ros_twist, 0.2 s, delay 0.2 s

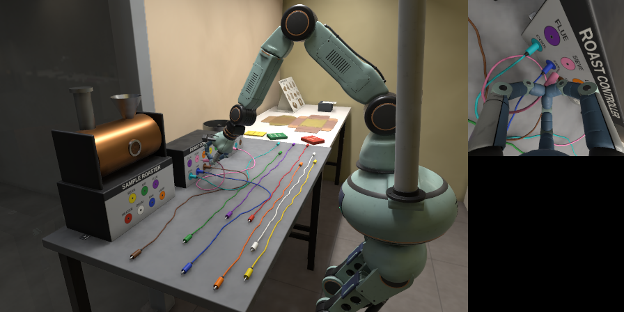R 584 20 98, 60 -7 -80, 30 -91 30, 1, tips 0 -10 132, 7 3 131, -6 5 133. Base. Camera 4 1033 534, 40 -85 -34, -91 -42 -1

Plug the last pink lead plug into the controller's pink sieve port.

twist: {linear: {x: 0.005, y: 0.003, z: -0.001}, angular: {x: 0.00, y: 0.00, z: 0.00}}
gripper: {position: 0.000}
thumb: {thumb_x: 0.000, thumb_y: 0.000, thumb_z: 0.000}
index: {index_x: 0.000, index_y: 0.000, index_z: 0.000}
middle: {middle_x: 0.000, middle_y: 0.000, middle_z: 0.000}
cmd_vel: {linear: {x: 0.000, y: 0.000}, angular: {z: 0.00}}
